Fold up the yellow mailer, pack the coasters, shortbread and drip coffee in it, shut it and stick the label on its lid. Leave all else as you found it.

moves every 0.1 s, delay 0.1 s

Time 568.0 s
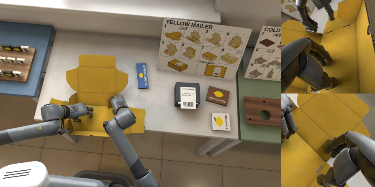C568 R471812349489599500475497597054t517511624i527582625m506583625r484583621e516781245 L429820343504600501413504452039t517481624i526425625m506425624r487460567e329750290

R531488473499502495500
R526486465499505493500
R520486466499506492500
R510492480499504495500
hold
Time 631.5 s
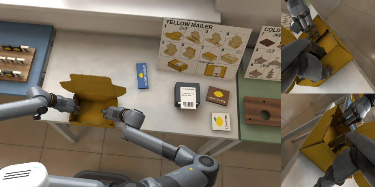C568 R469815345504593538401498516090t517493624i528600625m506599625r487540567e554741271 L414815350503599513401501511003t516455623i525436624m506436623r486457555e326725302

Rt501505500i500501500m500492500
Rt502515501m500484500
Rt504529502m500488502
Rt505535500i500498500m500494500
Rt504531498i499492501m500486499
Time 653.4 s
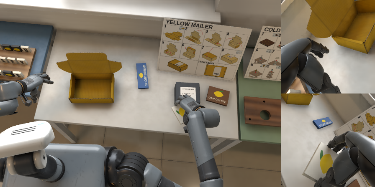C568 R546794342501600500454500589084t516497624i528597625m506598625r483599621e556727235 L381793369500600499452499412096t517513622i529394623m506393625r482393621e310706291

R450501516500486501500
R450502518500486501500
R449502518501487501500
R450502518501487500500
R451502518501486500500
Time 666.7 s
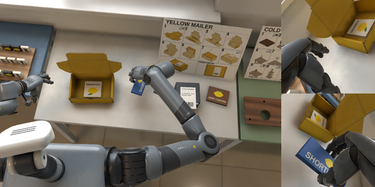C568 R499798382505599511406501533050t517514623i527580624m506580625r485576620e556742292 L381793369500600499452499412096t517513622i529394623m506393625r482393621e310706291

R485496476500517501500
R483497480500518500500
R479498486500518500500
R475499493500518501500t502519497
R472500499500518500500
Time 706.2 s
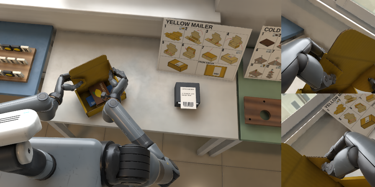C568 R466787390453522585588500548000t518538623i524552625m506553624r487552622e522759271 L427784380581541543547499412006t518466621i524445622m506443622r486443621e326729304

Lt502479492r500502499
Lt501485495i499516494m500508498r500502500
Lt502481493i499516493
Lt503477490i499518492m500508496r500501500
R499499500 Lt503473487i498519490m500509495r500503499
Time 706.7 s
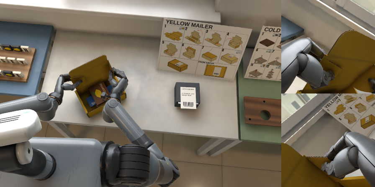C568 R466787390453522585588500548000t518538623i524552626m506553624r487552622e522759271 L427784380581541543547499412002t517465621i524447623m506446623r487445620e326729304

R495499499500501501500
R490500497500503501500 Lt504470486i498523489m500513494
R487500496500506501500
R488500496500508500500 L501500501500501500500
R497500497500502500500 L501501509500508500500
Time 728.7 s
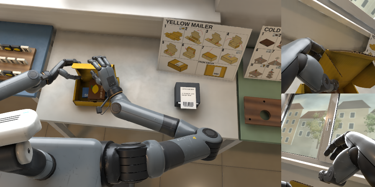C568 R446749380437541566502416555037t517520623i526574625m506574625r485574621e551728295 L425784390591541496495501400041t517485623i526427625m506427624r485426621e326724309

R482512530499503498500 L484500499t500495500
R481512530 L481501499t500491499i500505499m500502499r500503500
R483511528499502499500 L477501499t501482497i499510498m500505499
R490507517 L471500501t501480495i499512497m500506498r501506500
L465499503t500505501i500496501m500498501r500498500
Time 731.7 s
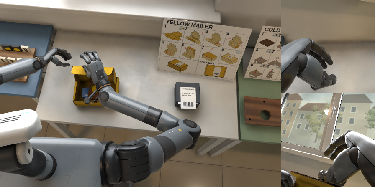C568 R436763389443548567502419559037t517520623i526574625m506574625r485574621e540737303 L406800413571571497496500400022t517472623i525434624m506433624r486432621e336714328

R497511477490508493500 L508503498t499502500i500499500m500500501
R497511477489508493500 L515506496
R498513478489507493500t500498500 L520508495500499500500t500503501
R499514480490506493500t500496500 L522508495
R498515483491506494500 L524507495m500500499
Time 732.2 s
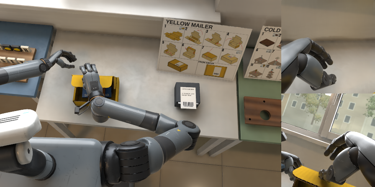C568 R435770377460566563502432573035t518523624i526574625m506574625r485574621e539738302 L414803412571571498496500400024t517473623i525433624m506433625r486432621e340711332

R498516485492505494500t498494500 L526507496
R498517486492505494500 L525507496
R499516488492505495500t498494500 L523507495
R499510493495503497500 L518505494
L513503493
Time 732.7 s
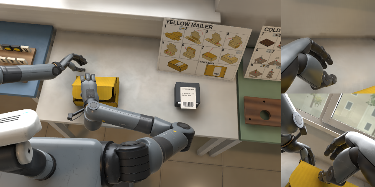C568 R435779369473579556503443582039t517519623i526574625m506574625r485574621e535743301 L427807409571571498496500400024t517474624i525433624m506433624r486432621e351709339

R500500499t499497501 L510502491
L510501492
Rt499499501 L508502492
L507502492
L505501495
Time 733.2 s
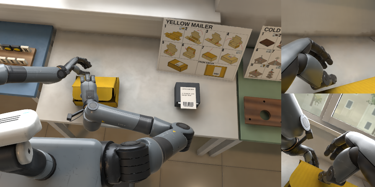C568 R434779368474579555503443582040t516518624i526574625m506574625r485574621e535743301 L432808404571571498497500400024t517474624i525433624m506433624r486432621e355708342

Rt499500500
hold
Rt500500499
R500502501t500500499
R500506499499500500500t500500499
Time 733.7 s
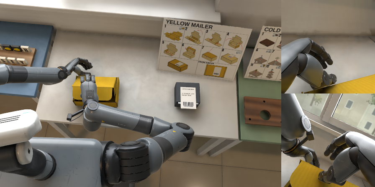C568 R434779368474579555503444582039t516519624i526574625m506574625r485574621e535743301 L433808404571571498496500400023t517473624i525433624m506433624r486432621e355708342

R501510498498500500500
R501513497
R500514498
R500514499t499500501
R500514500 Lt499502499
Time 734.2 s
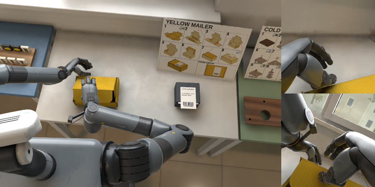C568 R435784367474580554503445584039t517518623i526574625m506574625r485574621e534744300 L433808404571571498496500400023t517473624i525433624m506433624r486432621e355708342

R500514500
R500513500501500500500t499503500 Lt499502500
R500513501502500500500t499504500
R500512501t500505499 Lt499503501
R500512501502500500500t500506499
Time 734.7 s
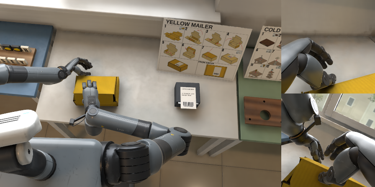C568 R435791366474580554503445583041t516516624i526574625m506574625r485574621e533746298 L433808404571571498496500400022t517472623i525433624m506433624r486432621e355707342

R500511502502500500500t501506499 Lt499504501
R500507502t501507499
hold
Rt501507500 Lt499504500
hold
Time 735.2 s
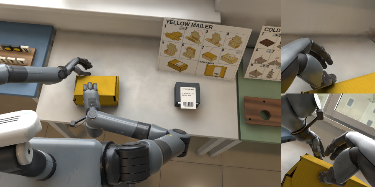C568 R435794365474579555503444583039t516518623i526574625m506574625r485574621e532747297 L433808404571571498496500400023t517473624i525433624m506433624r486432621e355707342

Rt502507500 Lt499505500
R500496505 Lt499505501
R500490506
R499487506e502495508 Lt499506501
R499488506
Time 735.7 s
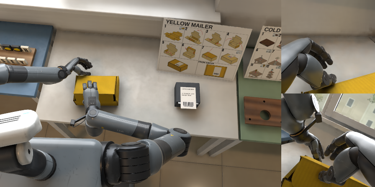C568 R435791366474579555503444583038t517520624i526574625m506574625r485574621e533746298 L433808404571571498496500400024t517473624i525433624m506433624r486432621e355707342

R499490507
R499492508
R500495509t501505499
R500498509
R500500510
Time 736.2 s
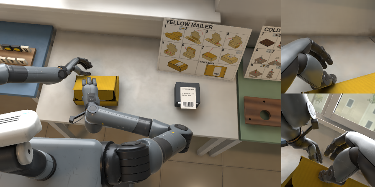C568 R435787368474579555503444583037t517520624i526574625m506574625r485574621e534744300 L433808404571571498496500400024t517473624i525433624m506433624r486432621e355707342

R499500510
hold
R500501505
hold
Rt501503500 Lt498506500
R499503504t500503500
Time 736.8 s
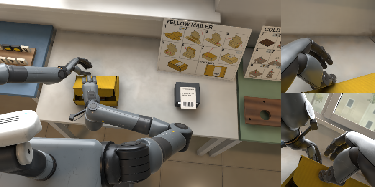C568 R435786370473579555503444583037t517521623i526574625m506574625r485574621e533744301 L433808404571571498496500400024t517473624i525433624m506433624r486432621e355707342

R499507502
R499511500t500503500
R500512499 Lt499507501
R500512500t500502500
R500513501
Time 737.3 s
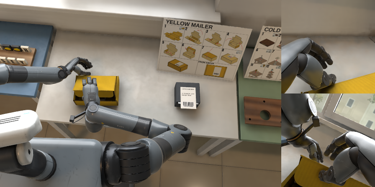C568 R435789369473579555503444583037t517521623i526574625m506574625r485574621e533745300 L433808404571571498496500400023t517473623i525433624m506433624r486432621e355707342

R500512501 Lt499507501
R500511501
R500511502
R500507503
Rt500505500
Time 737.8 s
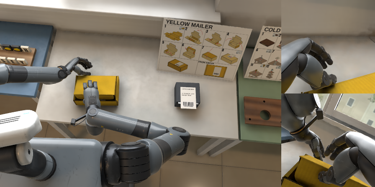C568 R435795367474579555503444583039t517518623i526574625m506574625r485574621e532747298 L433807404571571498496500400024t517474624i525433624m506433624r486432621e355707342

R499501504t500506500
hold
R499502504t500507500
R500505503
R500509502t501508500
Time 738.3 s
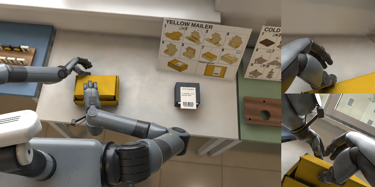C568 R435795367473579555503444583040t516517624i526574625m506574625r485574621e532747298 L433807404571571498496500400024t517474624i525433624m506433624r486432621e355707342

R500510500t501508499 Lt498506500
R500508497
R499506494
R499504492 Lt497506501
R499505491
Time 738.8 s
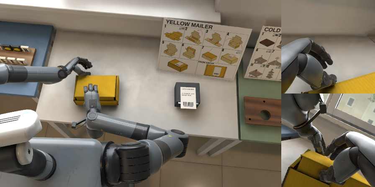C568 R435799365474579555503444582035t517523623i526574625m506574625r485574621e531748296 L433807404571571498496500400025t517474623i525433624m506433624r486432621e355707342

R499508492t500499500
R500511493t500495500 Lt497503500
R500511495 Lt498501500
R500508497t500496501
Rr500498500 Lt498500500
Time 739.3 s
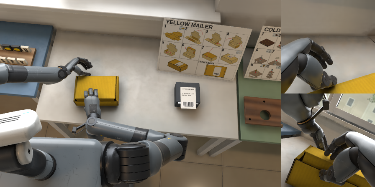C568 R435804361474579556503443582037t517521623i526574625m506575625r485576621e530750293 L433807404571571497496500400027t516477624i525433624m506433624r486432621e355707342

Rm500499500
Rr500497500 Lt498499499
hold
R500503500r500496500
R500505499 Lt499500500
R500505499
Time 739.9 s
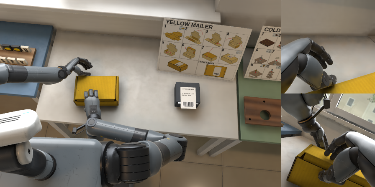C568 R435805360474579556503443582038t517520624i526574625m506574625r485575621e530750293 L433808404571571497496500400025t516474623i525433624m506433624r486432621e355707342

R500505499
R500506500
R500506500r500497499
R500505499
R500505499
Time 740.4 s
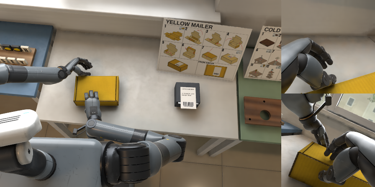C568 R435808360474579556503443582038t517520624i526574625m506574625r485574621e529751292 L433808404571571497496500400024t517473623i525433624m506433624r486432621e355707342

hold
R500502500
hold
hold
R502490498t500506500i500495500m500495500r500500501 L498494505t500498500r500502500
R504480495 L495488509t501489498i500505499m500502500
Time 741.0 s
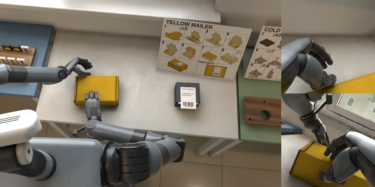C568 R435809360474579556503443582038t517520624i526574625m506574625r485574621e528752292 L433808404571571497496500400024t517473623i525433624m506433624r486432621e355707342

R509477493501499500500i500495500m500495500r500502500 L495486509503505501500t503479494i499511497m500505498
R516480492503498500500t500504499i500499500m500499500r500499500 L496489504506510502500t503474490i499515495m500508497
R530487490505495500500t500510498i500496499m500497499r500498499e531476493 L496493500507513503500t500505501i500497501m500499500
R542493488507493500500t500500499i500499500m500499500r501494500 L497495497508515504500t498516505m500498502
R545497489508493500500t500498500 L499496497508514503500
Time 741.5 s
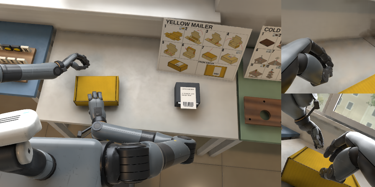C568 R443799356472577558499440580024t517528623i525568624m506568625r485573621e539744289 L430802407568573493483507402000t518454618i525442622m506439622r486434621e350707339

R542499490507493499500 L500497497508512502500m500499501
R541499490507493499500 L497498498508512503500
R546499488508493499500r500499500 L494497498508513504500
R551499487509493500500e520467486 L494496497509514504500
R553500487509492500500e516469489 L498495498509515503500
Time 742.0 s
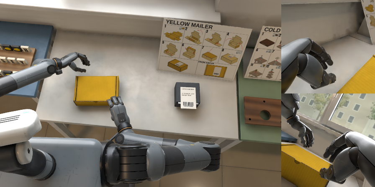C568 R467797350465569563488430570025t517526623i525568625m506568625r486568621e555727280 L428801405560579488458518411020t516471624i525435624m506435624r486434621e342727325

R554500488509492499500e512473490 L499495497509516503500
R553499488509492499500e509476492 L498493494509516504500
R552499487509492500500e506482494 L496491489508515506500
R552499486509492500500e504487495 L495488485507514509500
R552499487509492499500e503490496 L496486480507513511500
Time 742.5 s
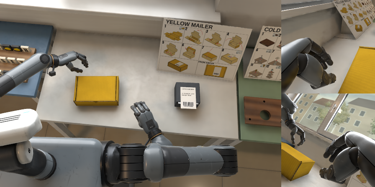C568 R496796343455559567477420555025t517526623i525568625m506568625r486568621e562711276 L426798401549586486433528431020t516471624i525435624m506435624r486434621e342731322

R551500489509492499500e501496498 L496484477507512512500
R548502491508496500500 L496483474506512512500
R542505495506506500500 L495482474506512512500
R536509498503515501500 L495483474506512512500
R533510500502519501500 L495483473506512512500
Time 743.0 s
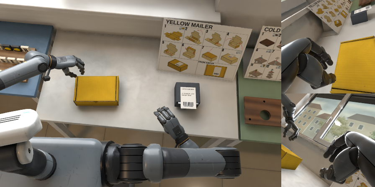C568 R525796338454549574474413541025t517526623i525568625m506568625r486568621e562711273 L422789387523597491412516455020t516471624i525435624m506435624r486434621e330716321

R531511501502519500500 L495483473506512512500
R532511502503519500500 L495483474506512512500
R532512502502519500500 L496486478505510511500
R532511502502519500500e495514499 L498493488503506506500
R531511502502520501500
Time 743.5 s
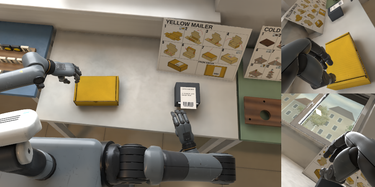C568 R541801338478545586488411544025t517526623i525568625m506568625r486568621e561716270 L419781375501600500404501473020t516471624i525435624m506435624r486434621e325708319

R530511503502520501500
R526510502501517500500
R514505501
R504502500500503500500
hold
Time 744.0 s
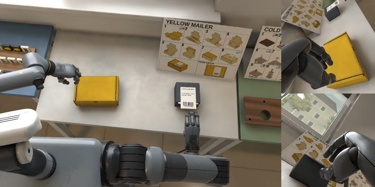C568 R556806340503542591502409542025t517526623i525568625m506568625r486568621e558722269 L418781375500600500403500475020t516471624i525435624m506435624r486434621e325708319

hold
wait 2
R499500500
hold
R499499500
hold
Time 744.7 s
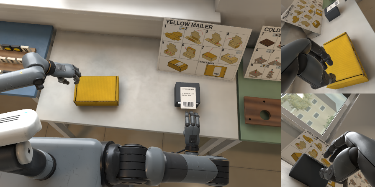C568 R556806340504542590502409542025t517526623i525568625m506568625r486568621e558723269 L419781375500600500403500475020t516471624i525435624m506435624r486434621e325708319

hold
R501501508
R501501516500499500500
R501501520
R501501520500499500500
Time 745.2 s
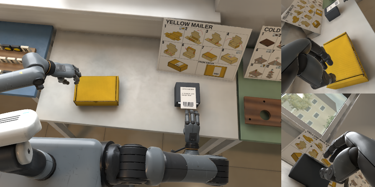C568 R556806343503542591502409542025t517526623i525568625m506568625r486568621e558723270 L419781375500600500403500475020t516471624i525435624m506435624r486434621e325708319

R501501519
R501500518
R501500510
R500500503
hold
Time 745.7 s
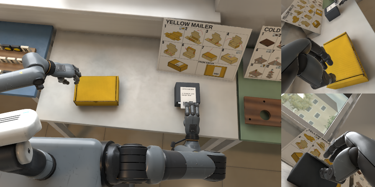C568 R557807352502542591502409542025t517526623i525568625m506568625r486568621e557725273 L419781375500600500403500475020t516471624i525435624m506435624r486434621e325708319

hold
R500499500500499500500t500504500i500495500m500495500r500495500
hold
R500500500i500495500m500495500r500495500
Rt500503500i500495500m500495500r500495500
Rt500503500i500495500m500495500r500495500
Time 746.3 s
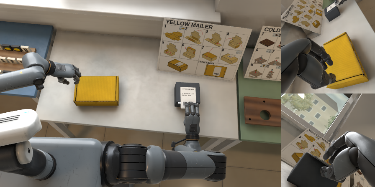C568 R557807352501542591501409542016t517530623i525563625m506563625r486563621e557725273 L419781375500600500403500475020t516471624i525435624m506435624r486434621e325708319

Rt500503500i500495500m500495500r500495500
Rt500504500i500495500m500494500r500495500
Ri500495500m500495500r500495500
Rt500504501i499495500m500499500r500495500
Rt500504500i500499499m500500499r500496500
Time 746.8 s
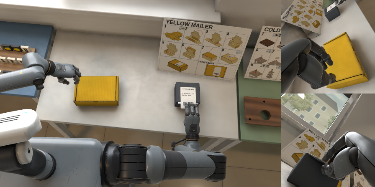C568 R557806352501542591501409542005t517535623i524556625m506556625r487555621e557725273 L418781375500600500403500475020t516471624i525435624m506435624r486434621e325708319

Rt500505500i500500499r500499500
Rt500506500
R500498499t500503499i500497500m500498500r500498499
R500493499t500507497i499493498m500497499e504492502
R500488498t501511495i499491497m500495498r500496498
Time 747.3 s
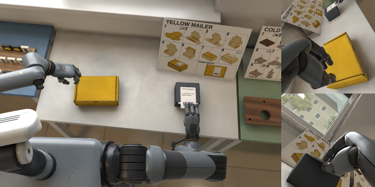C568 R557806352502542591501409542000t517539624i524555625m506556625r487554622e557725273 L419781375500600500403500475020t516471624i525435624m506435624r486434621e325708319

R500484496
R500480492t502511496i499493497r500498499
R500475491
R500472491
R500471491
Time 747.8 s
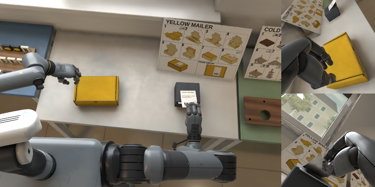C568 R557795349502543590501410543000t517541623i524553624m506555624r487551620e561714272 L419781375500600500403500475020t516471624i525435624m506435624r486434621e325708319

R500478494
R500490497
hold
hold
R500500500
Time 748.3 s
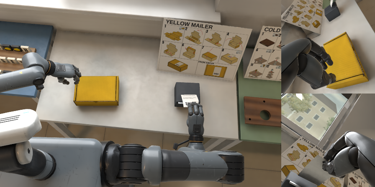C568 R557787347501543590501409543000t517541623i524553624m506555624r487551620e564705270 L419781375500600500403500475020t516471624i525435624m506435624r486434621e325708319

R493495501 L506502503500501500500
R482486502 L518506508500503500500
R471483505 L520507508
R463487509500499500500 L510504504500501500500
R456492512e500502505
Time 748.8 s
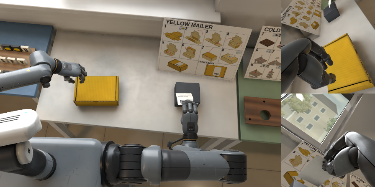C568 R547782348502543590501410543000t517541623i524553624m506555624r487551620e564701270 L425783377500600500402500478020t516471624i525435624m506435624r486434621e330711323

R451497513e499510508
R449499513500499500500
R449500514
R449500514
R449500514500498500500
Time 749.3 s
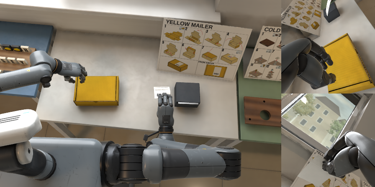C568 R520781356501542591501409542000t517541623i524553624m506555624r487551620e563708274 L425783377500600500402500478020t516471624i525435624m506435624r486434621e330711323

R449499514 L500500500
R449499514t502509497m500496498e488528513
R450500514e486529515
R450500514500499500500e483530515
R449500514500498500500
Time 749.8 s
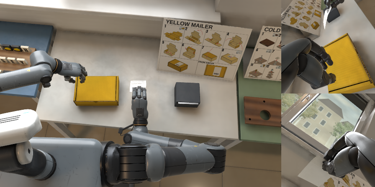C568 R492781364499542591500409542000t517541623i524553624m506554624r487551620e557724279 L425783377500600500402500478020t516471624i525435624m506435624r486434621e330711323

R449500514
R450499513
R452500513e473526517
R456502511499499500500e473522517
R461503507
